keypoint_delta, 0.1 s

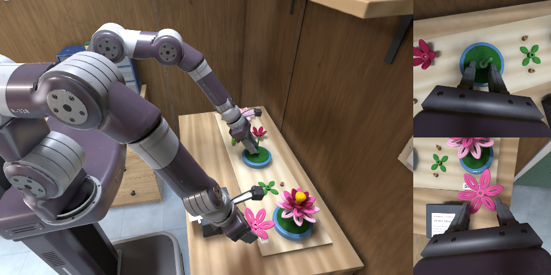R 72 568 319, 44 87 20, 40 0 -91, 57. L 157 626 693, 51 85 -13, -25 0 -97, 31. Base. Camera 699, -3 63 77, 100 5 0

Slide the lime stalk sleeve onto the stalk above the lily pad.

R499500500503499495499499506 L464483525499500494501500516 B500500500
